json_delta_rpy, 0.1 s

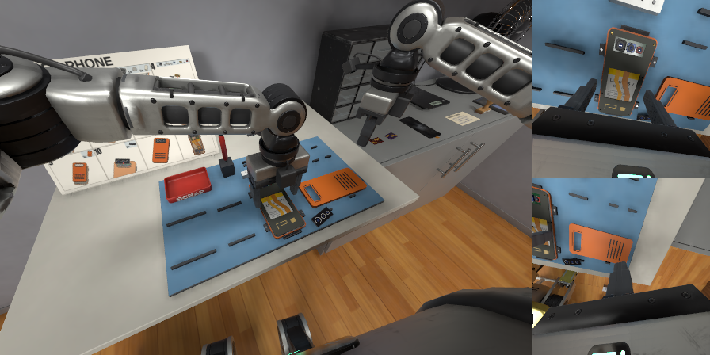R 408 -328 140, 0 0 -100, 58 -81 0, 0. L 371 -111 53, 0 0 -100, 15 -99 0, 83. Base. Head -15 47. Camera 117 -20 406, 65 -17 -74, -26 -97 0

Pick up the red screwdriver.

{"left": {"position": {"x": 11.7, "y": 7.9, "z": 16.7}, "grip": 0.39}}
